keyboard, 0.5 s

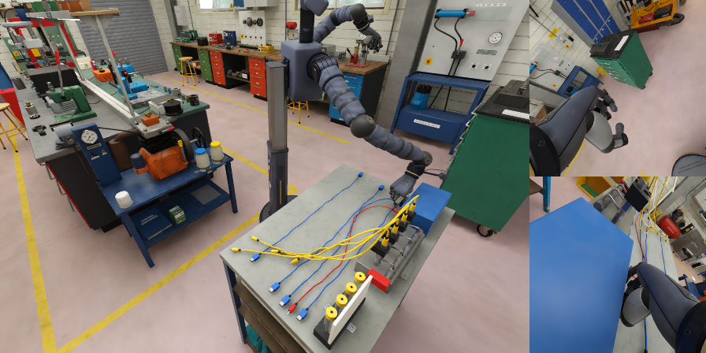R 578 776 816, -1 100 3, -79 1 -61, 0, tips 17 39 106, 17 66 109, 10 28 86, -10 43 56, -22 41 51. L 563 260 1450, 0 100 -1, -98 0 -19, 13, tips 17 -27 106, 17 -67 107, 6 -43 74, -10 -40 66, -21 -39 60. Base. Camera 807, -3 59 81, 100 4 0

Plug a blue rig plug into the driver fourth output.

R> s1 middle -6 6 6 L> d2 s3
